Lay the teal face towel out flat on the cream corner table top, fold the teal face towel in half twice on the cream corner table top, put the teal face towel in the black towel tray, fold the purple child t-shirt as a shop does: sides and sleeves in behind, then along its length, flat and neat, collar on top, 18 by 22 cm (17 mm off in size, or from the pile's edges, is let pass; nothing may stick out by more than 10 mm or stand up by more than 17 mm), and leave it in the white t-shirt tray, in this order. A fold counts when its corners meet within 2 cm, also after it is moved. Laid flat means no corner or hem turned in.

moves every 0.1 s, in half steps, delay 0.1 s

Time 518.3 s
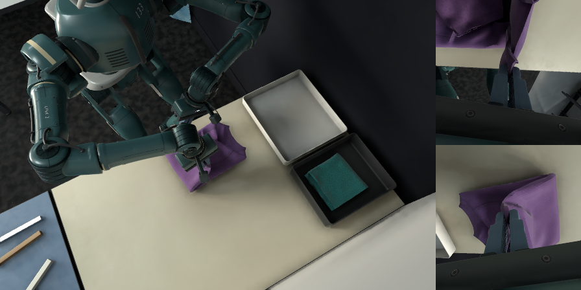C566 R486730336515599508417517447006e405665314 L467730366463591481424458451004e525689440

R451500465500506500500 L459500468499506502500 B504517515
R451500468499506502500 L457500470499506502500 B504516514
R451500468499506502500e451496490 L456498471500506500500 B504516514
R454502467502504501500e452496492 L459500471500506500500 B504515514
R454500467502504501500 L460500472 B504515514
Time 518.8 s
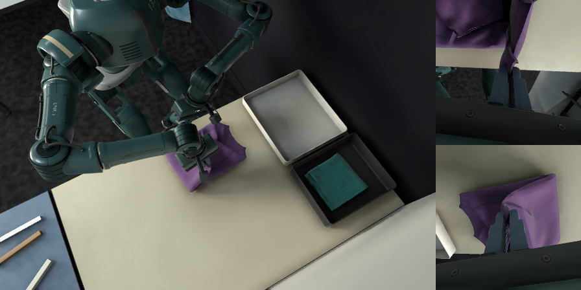C566 R486730336515599507417517447006e405665315 L467730365463591481424458451004e526689440

R455500470500506500500 L462500474500504500500 B504515513
R455500470500506500500 L462500474500506500500 B503515512
R459500471500504500500 L465500474497506500500 B503514512
R460500472500504500500 L466500475497504500500 B504513512
R463500472499506502500 L467500478500504500500 B504513512
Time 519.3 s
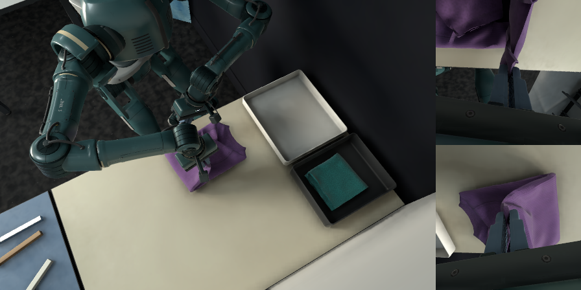C566 R485730336515598508417517447006e404667318 L467730366463591480424458451004e526688440

R464500475 L469500477500504500500 B503512511
R465500476500504500500 L468500479500504500500e478492474 B503512510
R467500478500504500500 L470500480500504500500 B503511509
R469500477500504500500 L474500481500504500500 B502510509
R473500480500504500500 L477500481 B502509508
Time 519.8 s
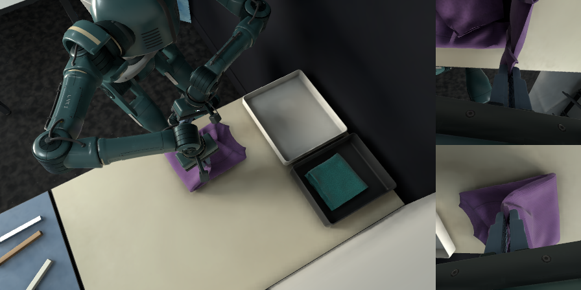C566 R486730336515599508417517447006e403669321 L467730366463591481424458451004e525687441

R474500484 L477498484500502500500 B502509508
R477500484500502500500 L480500486500504500500 B502508507
R480500486 L483500489 B502507506
R482500488500502500500 L483500489499502502500 B502506505
R486500489 L488500490 B501505504
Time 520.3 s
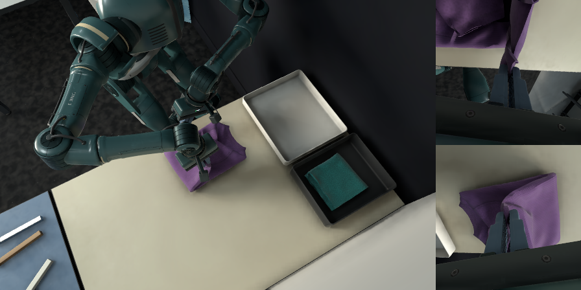C566 R486730337515599508417517447006e402671324 L467730366463591481424458451004e524687442

R489500491500502500500 L491500492500502500500 B501504504
R489500494 L491500495
R494500495 L495500496 B501502502
L497500497
hold
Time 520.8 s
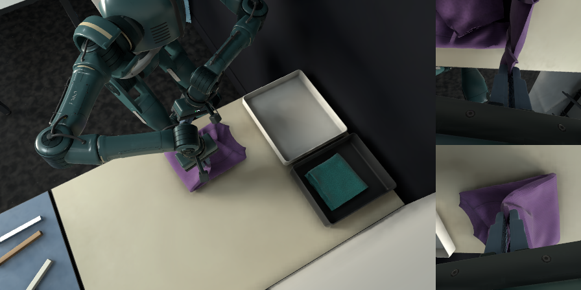C566 R486730336515598508417517447006e402672325 L467730366463591481424458451004e523687442

hold
hold
hold
R506502505497500503500 L506502505
R512504507496500507500 L512506507
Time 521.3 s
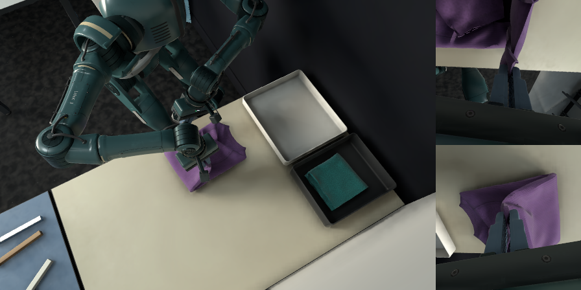C566 R486730336515599508417517447006e403672325 L467730366463591481424458451004e523687442

R521508512495500512500 L521510512
R527512514493500515500 L526512516
R527514517490500515500 L526514519
R526516516490500515500 L524516518
R524516515492500516500 L523516516499500502500
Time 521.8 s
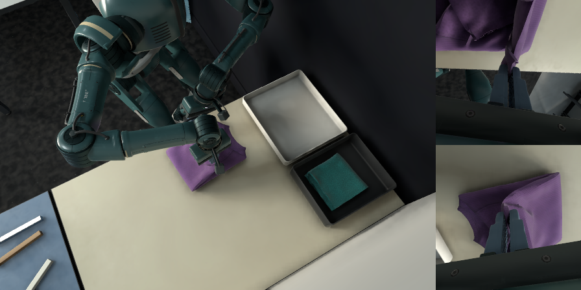C566 R492733340503600501416503446006e416669325 L473733370463591480424458451004e527689447

R526516516492500516500 L526518516
R526518516492500516500 L526518516
R524520515492502516500 L523518513500500503500
R523520513490500515500 L521520515
R523520513490500515490 L521522515499500502500
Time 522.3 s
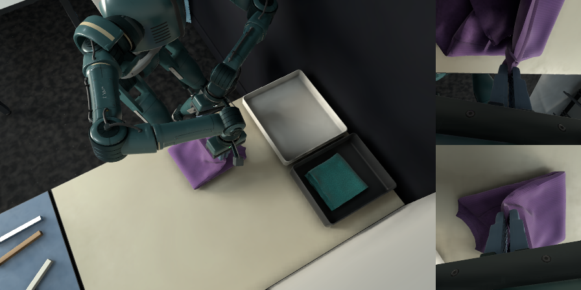C566 R499738344487599493417485447006e434667328 L480738374461590480424457451004e532693453

R521522515492500516500 L521522515
R521524515492500516500 L521524512499500502500
R518524512492500516500 L518526512499500504500
R520526511490500515500 L518526512499500504500
R518526512490500515500 L517526511497500503500
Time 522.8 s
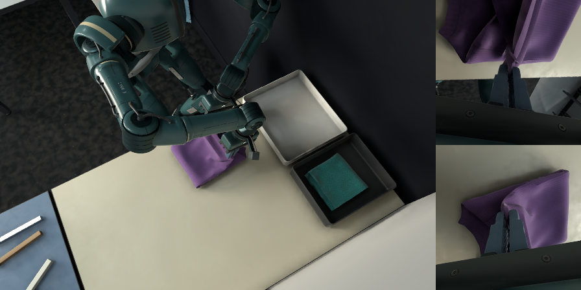C566 R505744348471595485420468449005e451669334 L486745378459589479425454451004e535698459

R517526511491500514500 L517528511497500503500
R515528510493500515500 L517528511497500503500e507512519
R514530509493500515500 L515528510499500504500
R512524507493500512500 L512522507499500504500
R509516505494498508500 L509516505
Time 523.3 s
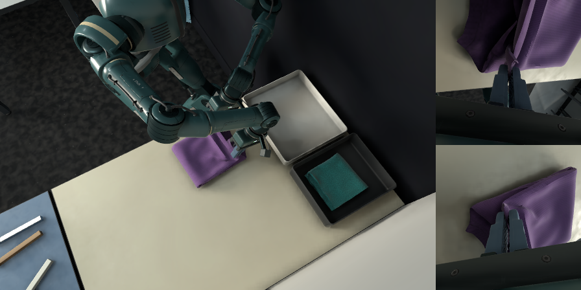C566 R509752351458588478426453452005e464675342 L490753381456587478427451452004e537702464

R503508503 L503508503499500502500
L500502500
hold
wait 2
L500500500
R500500500502502501517 L500500500500500500518
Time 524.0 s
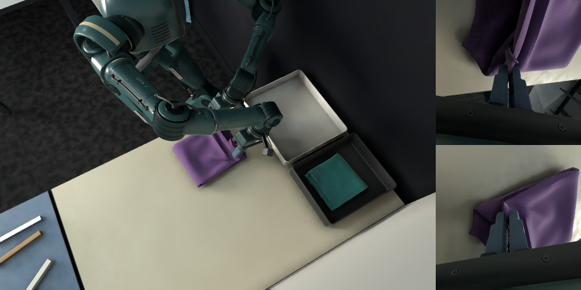C566 R510754351457587476427451452005e467677345 L491754381456587477427450453004e537704466

hold
hold
hold
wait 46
R502498501 L502498501
R506494502 L506494502
